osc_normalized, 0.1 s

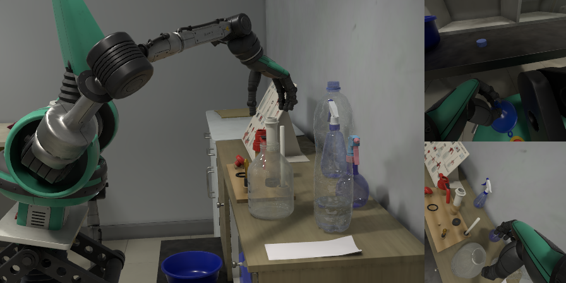R 566 -67 1128, 0 0 -100, 87 49 0, 77, tips 15 1 124, 21 93 125, 4 93 125, -12 94 122, -28 94 107. L 158 174 351, 1 -50 -87, -99 -13 6, 7, tips 15 -37 124, 24 -59 125, 6 -59 125, -10 -41 57, -22 -41 52. Base. Camera 363 -1371 1331, 5 98 -21, 100 -6 -5

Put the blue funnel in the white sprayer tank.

[0.000, 0.000, 0.000, 0.000, 0.000, 0.000, -0.60, 0.000, 0.000, 0.000, 0.000, 0.000, 0.000, 0.000, 0.000, 0.000, 0.000, 0.000, 0.000, 0.000, 0.000, 0.000, -0.019, 0.035, 0.024, 0.000, 0.000, 0.000, 1.00, 0.000, 0.000, 0.000, 0.000, 0.000, 0.000, 0.000, 0.000, 0.000, 0.000, 0.000, 0.000, 0.000, 0.000, 0.000, 0.000, 0.000, 0.000]
